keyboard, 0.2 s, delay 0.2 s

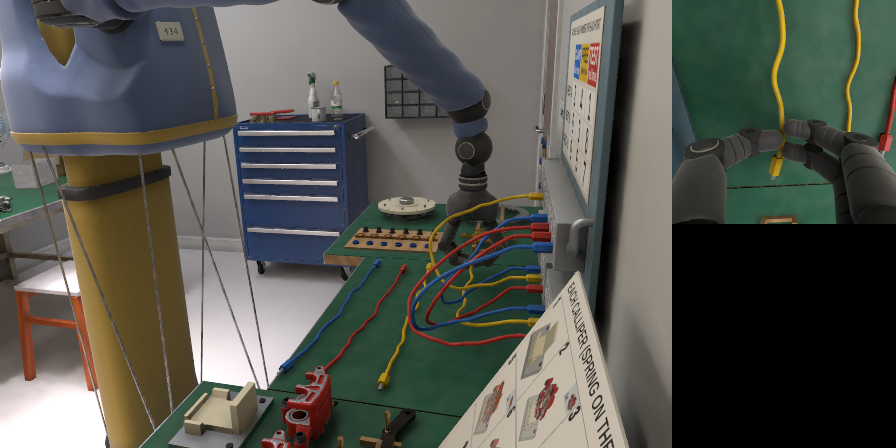R 281 456 1151, 1 100 1, -91 0 41, 0, tips 0 -13 158, 15 8 160, -15 9 160. Base. Camera 499, -1 29 96, 100 5 0

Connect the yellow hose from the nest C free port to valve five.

> a14 r21 w6 e2
